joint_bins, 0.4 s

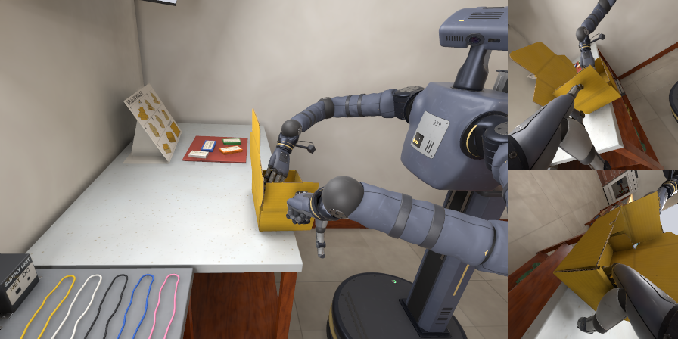R joints 71 43 -83 100 77 -46 -44, 570 -104 824, 44 -8 -90, 0 100 -9, 72, tips 15 3 124, 21 90 125, 4 90 125, -13 91 122, -27 93 108. L joints 63 63 -61 94 115 -65 -56, 519 249 900, 4 -16 -99, -22 96 -17, 96, tips 17 31 114, 27 -146 93, 5 -40 64, -10 -37 59, -20 -32 61. Torso joints 617. Base. Camera 685 814 1326, -5 -90 -43, -100 4 4

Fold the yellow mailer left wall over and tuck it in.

128 128 128 128 128 128 128 185 128 128 128 128 128 128 128 128 128 128 128 128 128 128 128 132 119 128 123 126 124 129 255 128 128 128 126 134 136 128 128 128 128 128 128 127 125 125 128 128 128 128
